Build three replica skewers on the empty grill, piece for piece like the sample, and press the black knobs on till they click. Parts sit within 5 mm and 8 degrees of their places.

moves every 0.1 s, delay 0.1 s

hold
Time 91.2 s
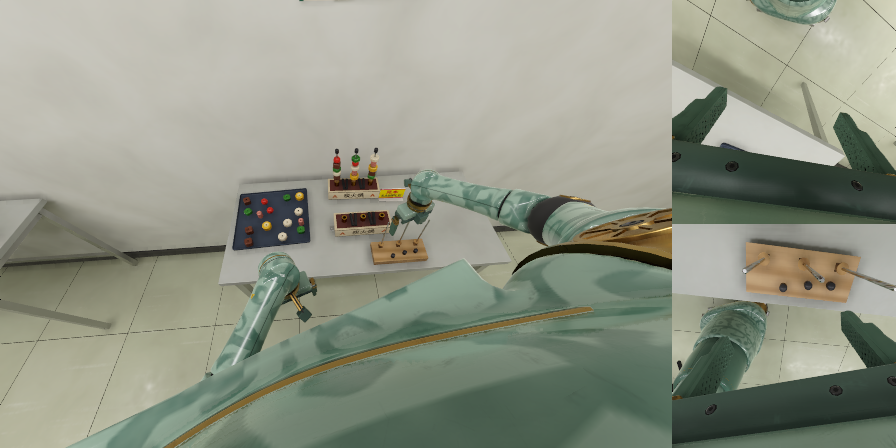C557 R562670358500600500592500540110e598582304 L469669294499600501409500460110e446614225 E476556

Le495500502
Le487499505
Le482498507
hold
hold
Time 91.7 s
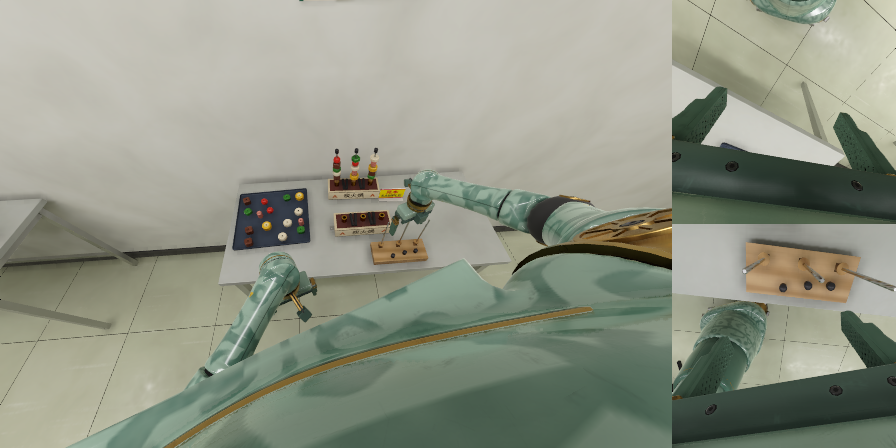C557 R562670358500600500592500540110e598582304 L469669294499600501409500459110e441613227 E476556

R500499499 L500499499
hold
hold
hold
B501500497
B503500489
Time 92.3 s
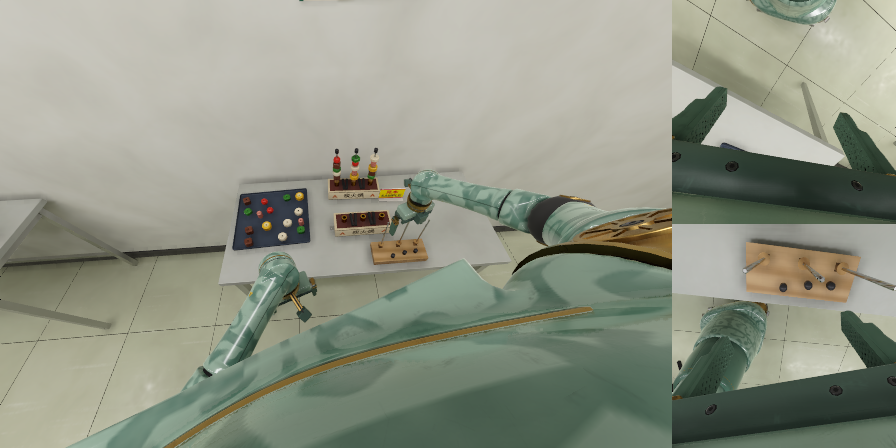C557 R562670358500600500592500540110e598582304 L469669294499600501409500460110e440613227 E476556

B505499477
B508499467
B510499457
B512498448
B514497439
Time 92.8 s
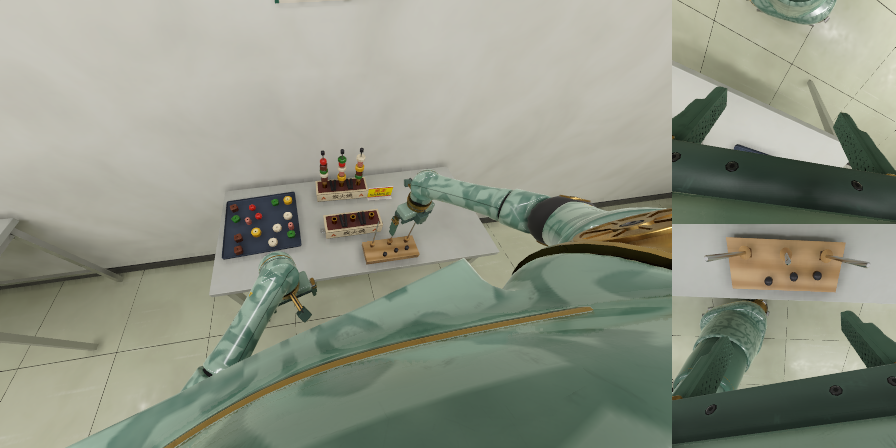C557 R562670358500600500592500540110e598582304 L469669294499600501409500460110e440613227 E476556

B516498433
B517498426
B518497423
B519496419
B519496418
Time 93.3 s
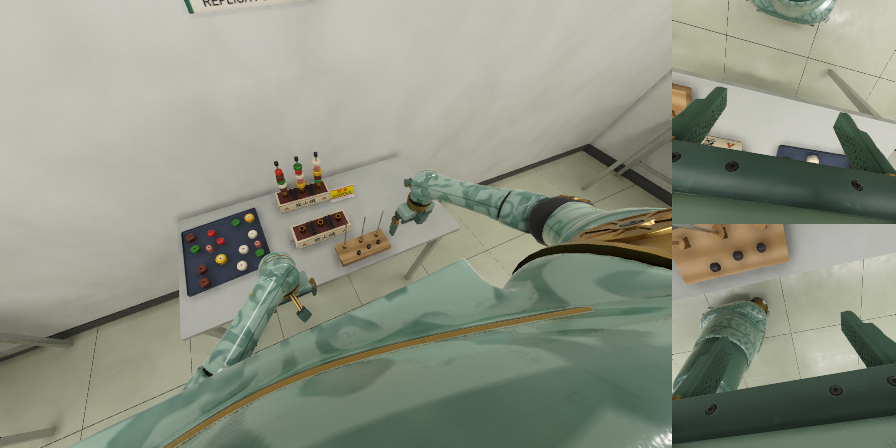C557 R562670358500600500592500540110e599582304 L469669294499600501409500460110e441613227 E476556

B519497419
B519497419
B518497423
B517497427
B516497432
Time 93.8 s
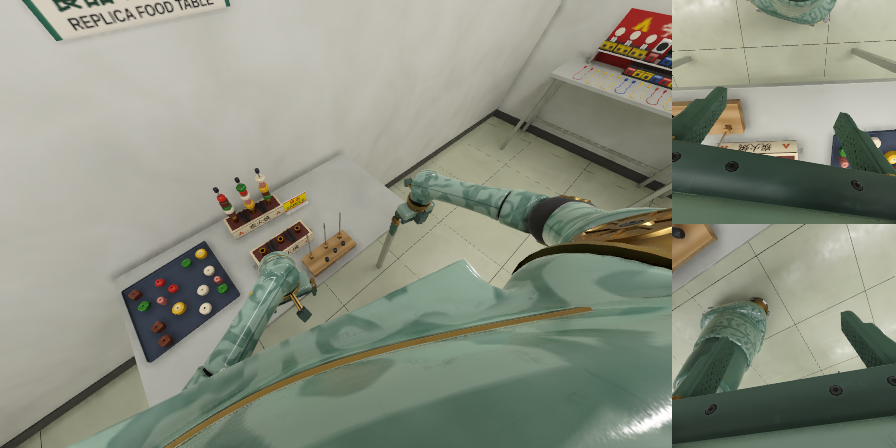C557 R562670358500600500592500540110e599582304 L469669294499600501409500460110e441613227 E476556

B514498440
B512498448
B510499457
B508499467
B505499478
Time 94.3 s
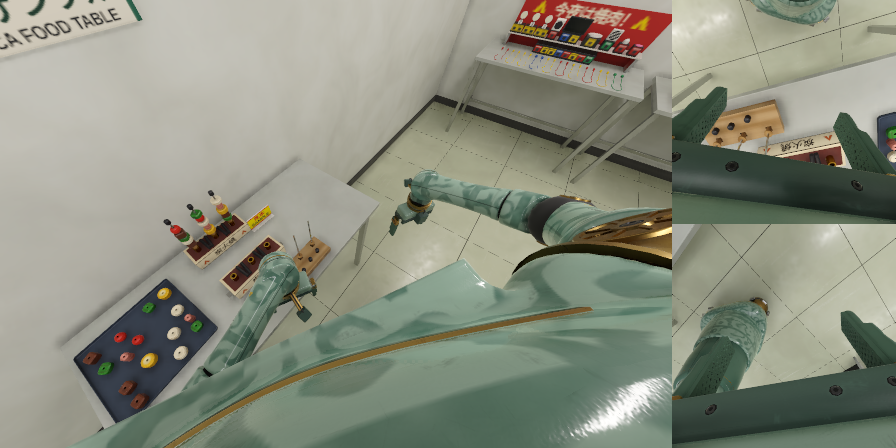C557 R562670358500600500592500540110e598582304 L469669294499600501409500460110e440613227 E476556

B503499489
hold
hold
hold
hold
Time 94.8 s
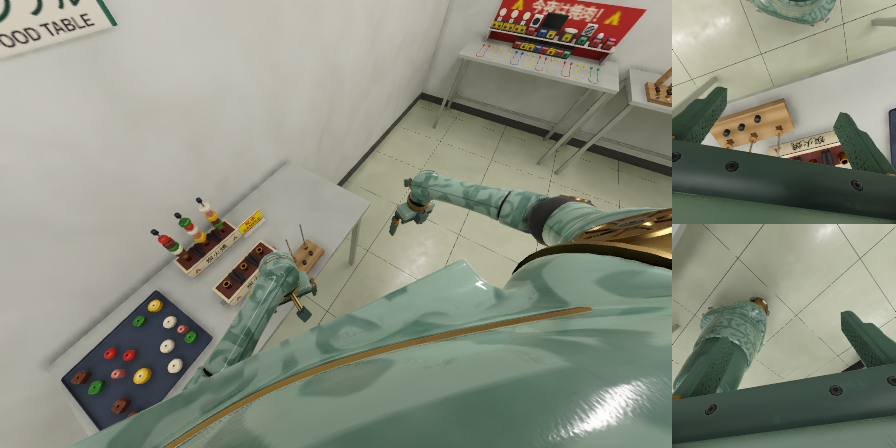C557 R562670358500600500592500540110e598582304 L469669294499600501409500460110e440613227 E476556

L499500503501500501500
L496500507503500503500
L494500511506499504500
L491500515509499505500
L488499520511500507500
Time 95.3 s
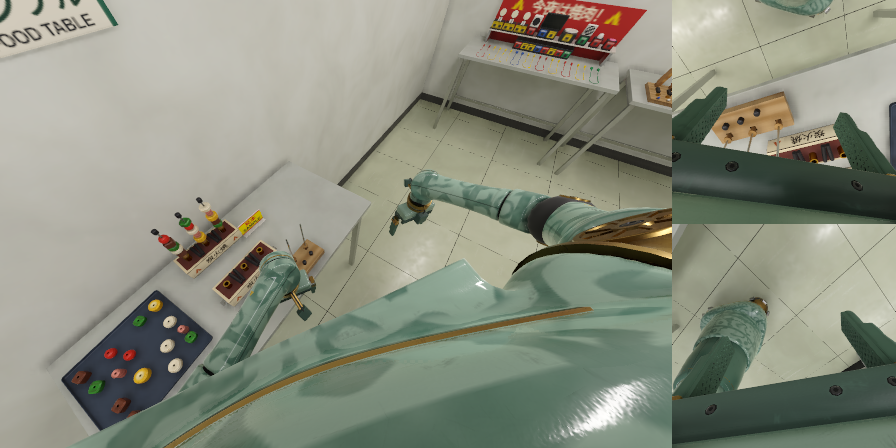C557 R562670358500600500592500540110e598582304 L467669297496600505409498459110e439613228 E476556

L486497526514501509500e495499504
L486495531517502510500e495498504
L485491536519503511500e492498506
L484487540522505512500e489497507
L486482543525508513500e488497507
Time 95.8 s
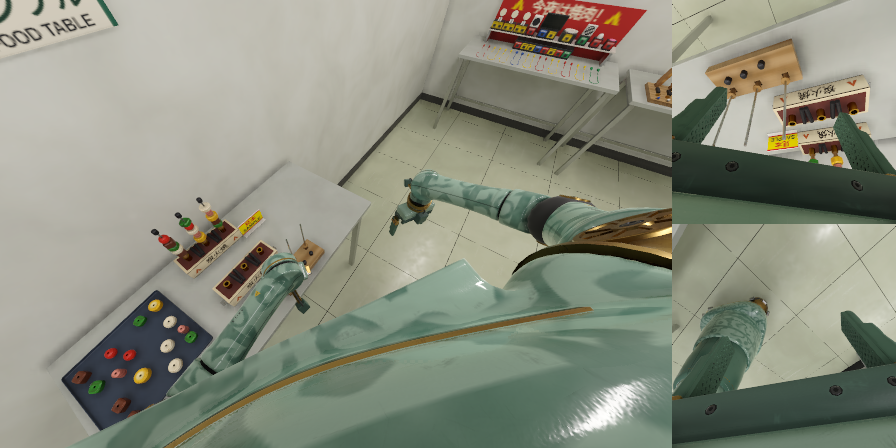C557 R562670358500600500592500540110e598582304 L461667311481593531409494460110e436612231 E476556

L489476546527512514500e487496507
L495470546528516514500e486495508
L502465544528519515500e485495508
L511462541528523517500e485494509
L521462535527528518500e485493509
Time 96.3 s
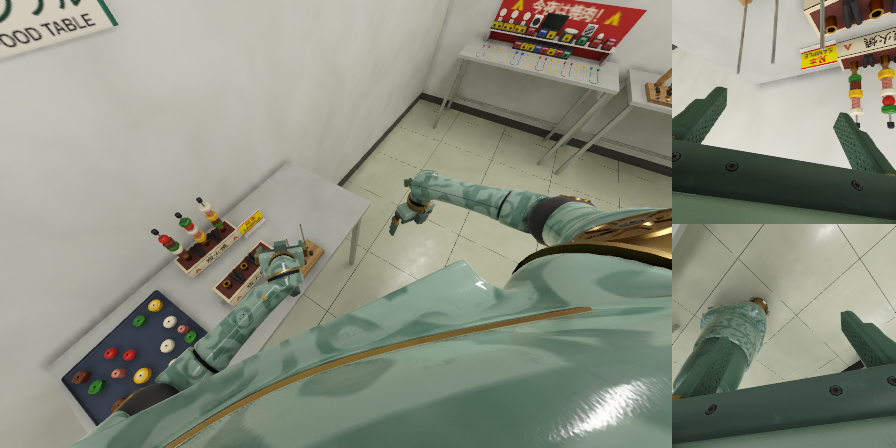C557 R562670358500600500592500540110e599582304 L457653335474562574404486477110e430610235 E476556

L531461531526534521500e484491511
L540462529523538525500e485489517
L545466526520541530500e487486523
L547474519518542534500e489484525
L544487510516541536500e489482525
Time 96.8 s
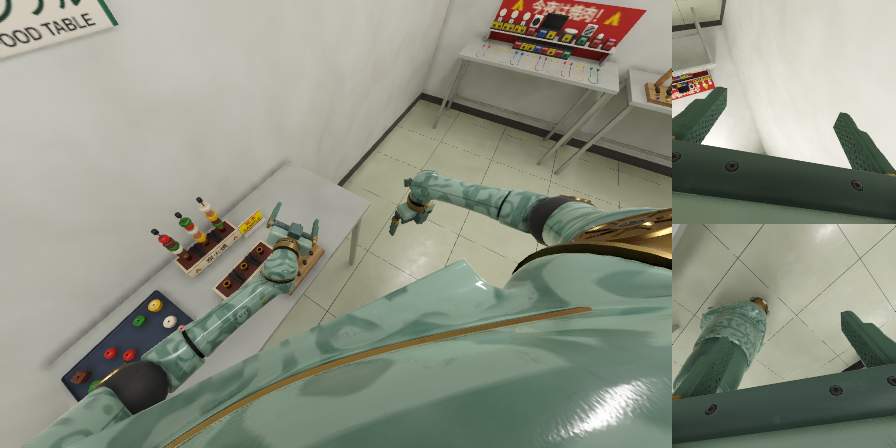C557 R562670358500600500592500540110e599582304 L474634352513520597418447521110e423605243 E476556

L537499501513540538500e490481524
L528511493510540540500e490480523
L521523485506539539500
L513535476500537538500e493480521
L503542470495534536500e493479521
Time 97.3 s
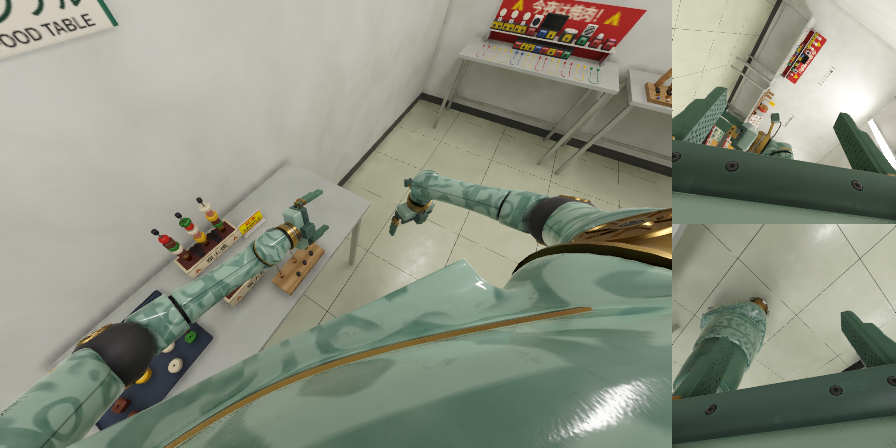C557 R562670358500600500592500540110e598582304 L492636352562528573496408539110e418596255 E476556

L486546470493529537500e494479519
L470545474492524537500e495481517
L456538480491519536500e496481516
L447531485491515535500e497482514
L443523490492511533500e498482513
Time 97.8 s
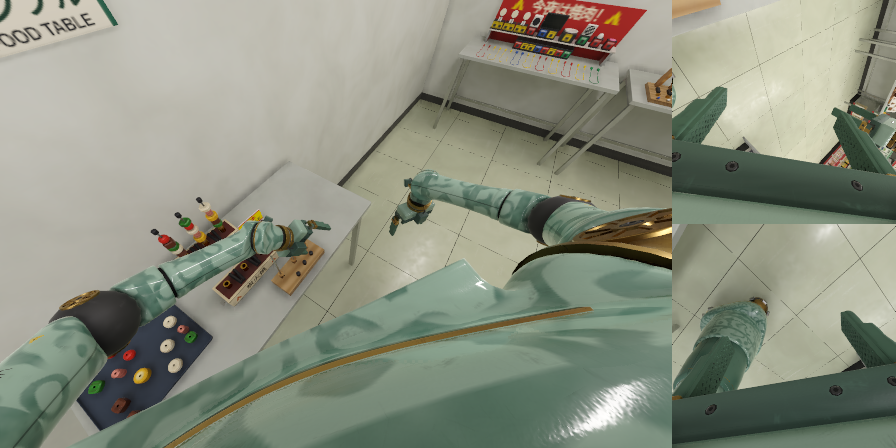C557 R562670358500600500592500540110e599582304 L483658338554576536569435532110e415585264 E476556

L443515494494507531500e498485511
L446508498495505528500e499486510
L453502500496503523500e500488508
L460499501497502519500e500490507
L467497501498501515500e500492505
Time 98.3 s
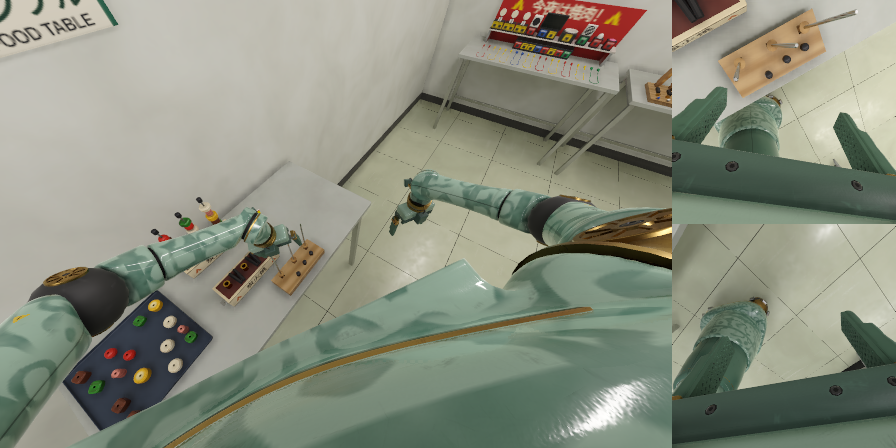C557 R562670358500600500592500540110e599582304 L455666336512597522595483525110e414578269 E476556

L477497500498500511500e500495503
L487497501499500506500
L496499500500500503500
hold
hold
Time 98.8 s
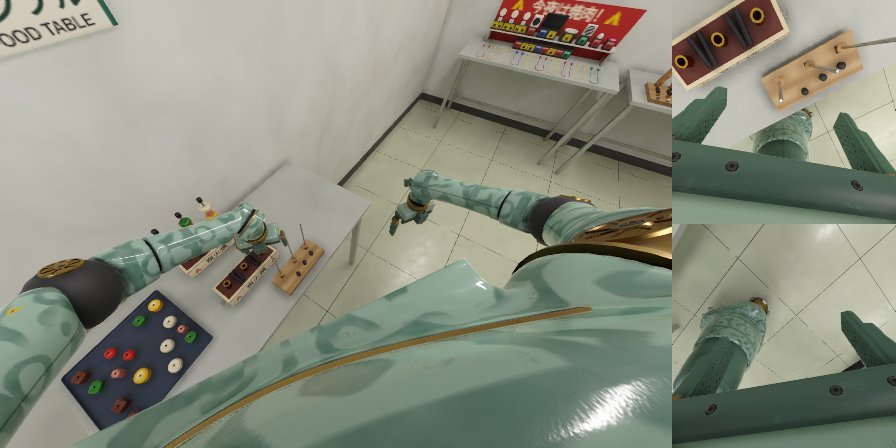C557 R562670358500600500592500540110e599582304 L444665336495598520597500525110e414576271 E476556

L500500499
hold
R500501499
R500502499
R500504500e500505500 Le497502501
R500506500e501508500 L500499500e495503501
R500508500e501510500 Le494504501
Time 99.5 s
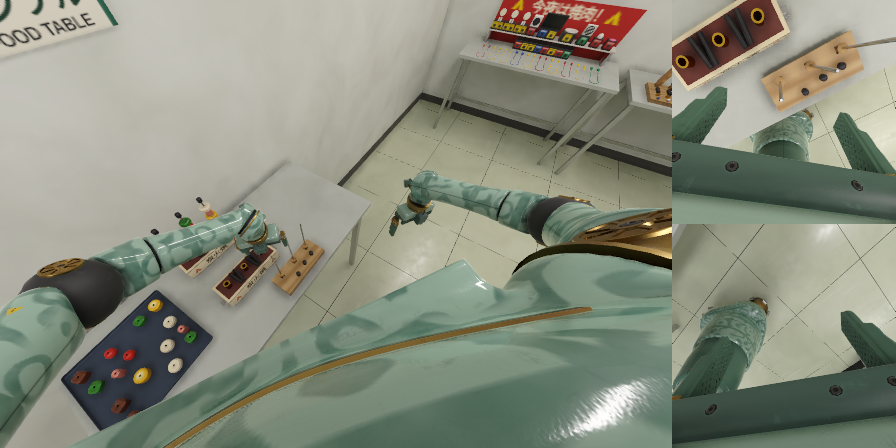C557 R562670358500600500592500540110e598583304 L444664336495598520597500525110e414575271 E476556

R500509500e500510500 Le494503501
R500512499e500512500 Le494504501
R500514499e500514500 Le493505501
R500515500e500516500 Le492506501
R500516500e500517500 Le492507502
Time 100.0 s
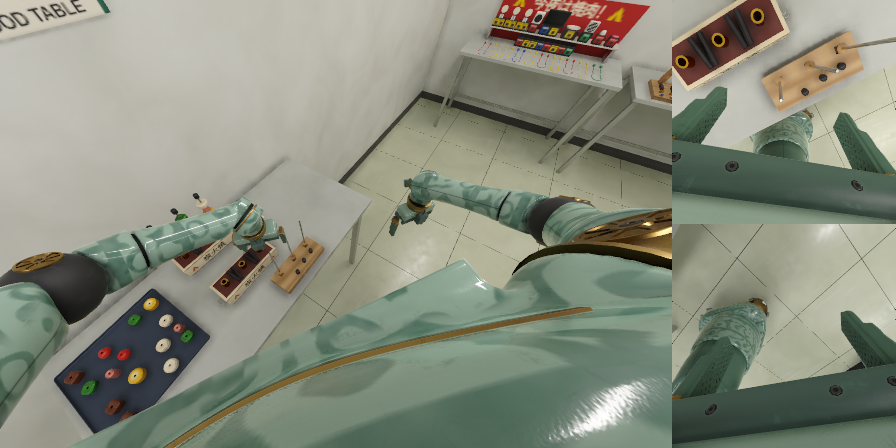C557 R562670358500600500592500540110e598583304 L444658336495598520597500525110e410572272 E476556

R500517500e501519500 Le492507502
R500519499e501520500 L500499500e492507502
R500520500e501520500 Le492508502
R500521500e500521500 Le492508502
R500521500e500522500 Le492508502
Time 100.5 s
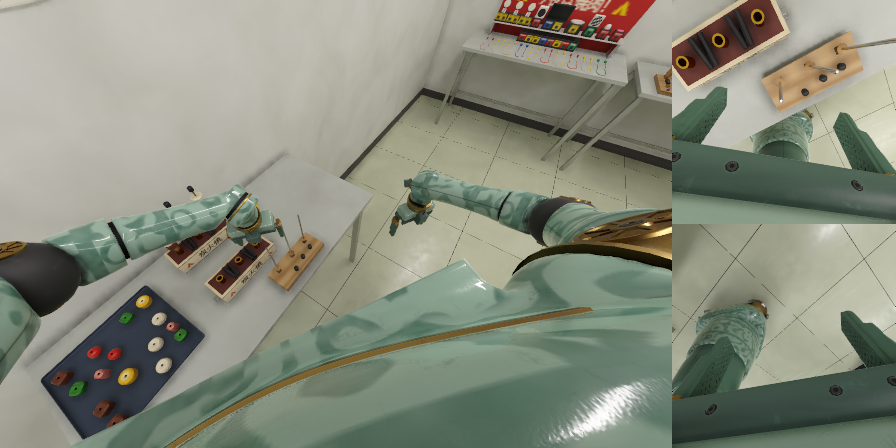C557 R562670358500600500592500540110e599583304 L444648336494598520597500525110e406565272 E476556

R500522499e500522500 Le493509502
R500523499e500523500 Le493509501
R500523500e500523500 Le494508502
R500523500e500523500 Le494508502
R500522500e500522500 L500499500e494508502
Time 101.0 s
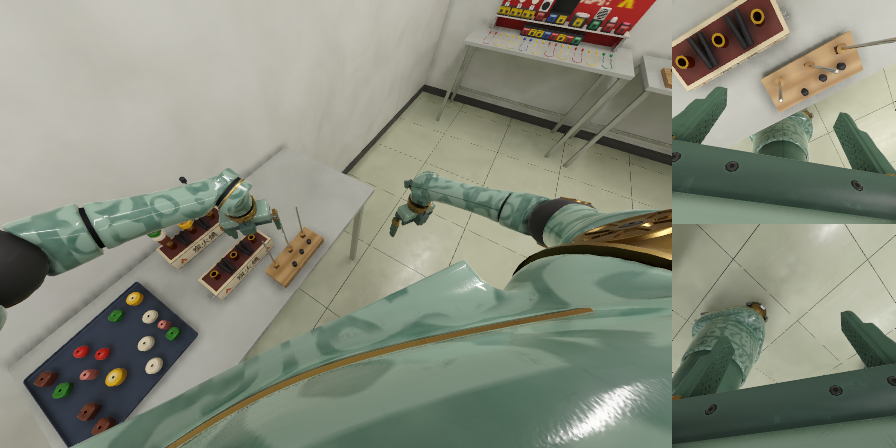C557 R563671357500600500592500540110e599583303 L444636335494598520597500525110e402558273 E476556

R500522500e500522500 Le495509501
R500522499e500522500 Le495509501
R500522499e500522500 Le495508502
R500521500e500521501 L500500500e495508502
R500520500e501520501 Le496509502
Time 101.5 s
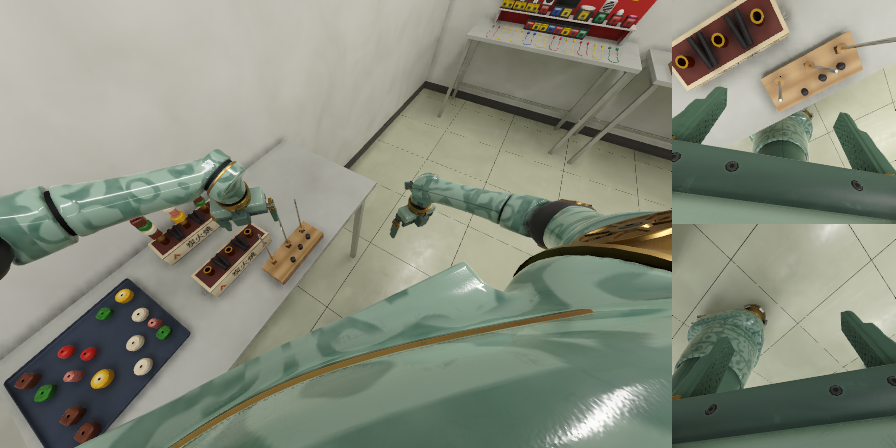C557 R563671356500600500592500540110e599583302 L445625335494598521597500525110e400551273 E476556

R500519500e502520501 Le496509502
R500518499e503520501 Le496509502
R500516499e503518501 Le496509502
R500515500e502516501 L500500500e497507501
R500514500e501514501 Le497506501
